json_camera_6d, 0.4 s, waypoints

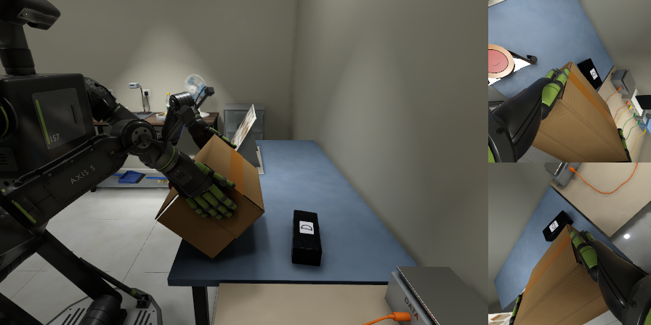R -78 29 637, 28 -1 96, 55 82 -16, 31, tips 56 104 74, 27 146 91, 4 155 100, -17 146 95, -40 124 82. L -84 -27 776, 27 65 -71, -56 -49 -67, 31, tips 55 -104 74, 28 -146 92, 4 -155 100, -17 -146 96, -40 -124 84. Base. Camera 498, 0 -93 -37
{"right": {"position": [-0.078, 0.029, 0.637], "rotation": [0.783, -0.575, -0.237, 0.553, 0.818, -0.158], "gripper": 0.031, "thumb": [0.056, 0.104, 0.074], "index": [0.027, 0.146, 0.091], "middle": [0.004, 0.155, 0.100], "ring": [-0.017, 0.146, 0.095], "little": [-0.040, 0.124, 0.082]}, "left": {"position": [-0.084, -0.027, 0.776], "rotation": [0.784, -0.577, -0.227, -0.557, -0.495, -0.667], "gripper": 0.031, "thumb": [0.055, -0.104, 0.074], "index": [0.028, -0.146, 0.092], "middle": [0.004, -0.155, 0.100], "ring": [-0.017, -0.146, 0.096], "little": [-0.040, -0.124, 0.084]}, "base": [0.000, 0.000, 0.000]}

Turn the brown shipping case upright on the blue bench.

{"right": {"position": [-0.055, 0.036, 0.643], "rotation": [0.931, -0.330, -0.153, 0.319, 0.943, -0.094], "gripper": 0.029, "thumb": [0.056, 0.104, 0.075], "index": [0.026, 0.143, 0.096], "middle": [0.005, 0.151, 0.104], "ring": [-0.018, 0.142, 0.100], "little": [-0.039, 0.123, 0.085]}, "left": {"position": [-0.057, -0.016, 0.775], "rotation": [0.932, -0.330, -0.150, -0.334, -0.624, -0.706], "gripper": 0.029, "thumb": [0.056, -0.104, 0.075], "index": [0.026, -0.144, 0.097], "middle": [0.004, -0.151, 0.104], "ring": [-0.018, -0.144, 0.099], "little": [-0.040, -0.123, 0.085]}, "base": [0.000, 0.000, 0.000]}
